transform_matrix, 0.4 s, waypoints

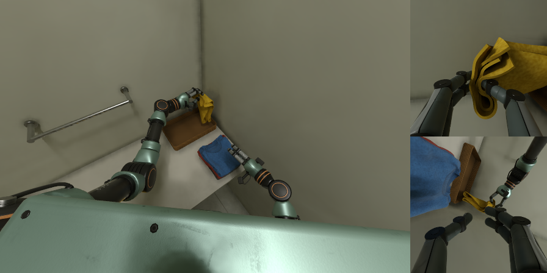R 417 -97 234, 75 61 -24, -11 48 87, 21, tips 0 -20 146, 12 19 147, -12 19 147. L 723 88 276, 70 -69 -19, -13 13 -98, 4, tips 0 10 145, 12 -11 147, -12 -11 147. Base. Head 5 57. Camera 123 6 790, 54 5 -84, 9 -100 0
right matrix: -0.648 -0.111 0.753 0.417 0.631 0.475 0.613 -0.097 -0.426 0.873 -0.239 0.234; gripper: 0.021; thumb: 0.000 -0.020 0.146; index: 0.012 0.019 0.147; middle: -0.012 0.019 0.147
left matrix: -0.698 -0.135 0.703 0.723 -0.716 0.130 -0.686 0.088 0.001 -0.982 -0.187 0.276; gripper: 0.004; thumb: 0.000 0.010 0.145; index: 0.012 -0.011 0.147; middle: -0.012 -0.011 0.147
base: 0.000 0.000 0.000
head: 0.087 0.995

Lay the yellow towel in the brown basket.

right matrix: -0.648 -0.111 0.753 0.417 0.631 0.475 0.613 -0.098 -0.426 0.873 -0.238 0.234; gripper: 0.022
left matrix: -0.567 -0.187 0.802 0.729 -0.824 0.128 -0.552 0.073 0.000 -0.974 -0.227 0.235; gripper: 0.000; thumb: 0.000 -0.020 0.126; index: 0.012 0.016 0.133; middle: -0.012 0.014 0.134
